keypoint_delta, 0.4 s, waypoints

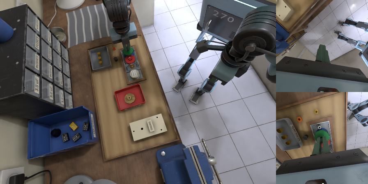R -107 562 445, 0 100 -1, 97 0 26, 6. L 218 447 206, 0 100 -1, 59 0 81, 0. Base. Camera 1532, -9 93 35, 100 9 0

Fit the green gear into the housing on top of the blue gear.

R500511499505500502496500500 L500500500503500504498500497
